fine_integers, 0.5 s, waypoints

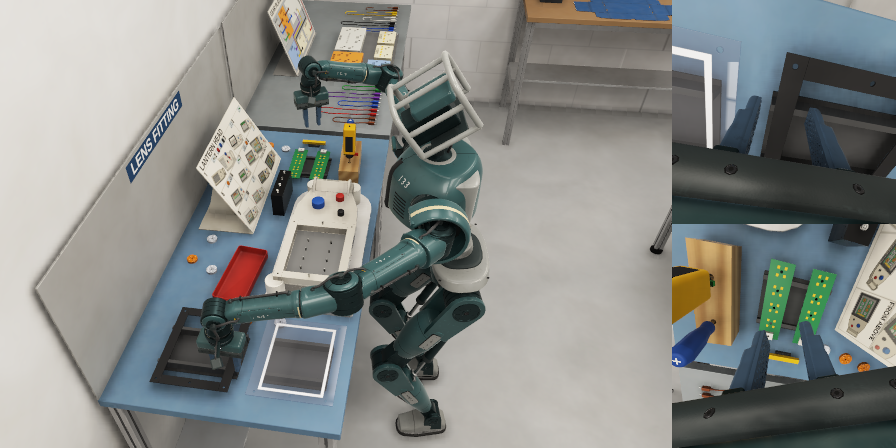R 400 -422 231, 0 0 -100, 95 31 0, 32. L 584 465 82, 1 -1 -100, 99 -15 2, 45. Base. Camera 265 1319 1364, 3 -73 -68, -100 -2 -2
39978,-42200,23108,18438,25392,4,3150,58402,46478,8245,23728,20344,74,4549,0,0,0

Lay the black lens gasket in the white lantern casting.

39972,-42199,23111,18438,25392,4,3150,58888,46967,3655,23607,20420,-41,4549,-1,2,-2
